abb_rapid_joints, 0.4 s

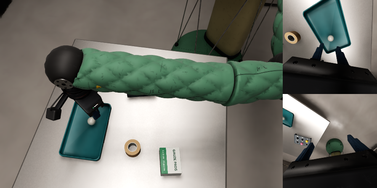R joints 94 26 -69 91 -87 112 -114, 805 -38 304, 0 0 -100, 0 -100 0, 110. L joints 80 41 -72 79 80 -99 47, 928 302 79, -1 0 -100, 17 -99 0, 40. Torso joints 594. Camera 953 625 672, -25 -42 -87, -82 57 -3
T_ROB_R: MoveAbsJ [93.7,25.7,-69.1,90.7,-86.7,112.2,-113.8], vmax, fine, tool0;
T_ROB_R: g_MoveTo 110.0;
T_ROB_L: MoveAbsJ [80.1,40.6,-72.1,79.4,80.4,-99.4,46.7], vmax, fine, tool0;
T_ROB_L: g_MoveTo 40.4;
Set_torso [594.4];

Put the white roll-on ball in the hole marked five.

T_ROB_R: MoveAbsJ [93.6,25.8,-69.1,90.8,-86.7,112.2,-113.7], vmax, fine, tool0;
T_ROB_L: MoveAbsJ [79.7,39.9,-73.5,77.4,79.6,-97.3,45.5], vmax, fine, tool0;
Set_torso [595.5];
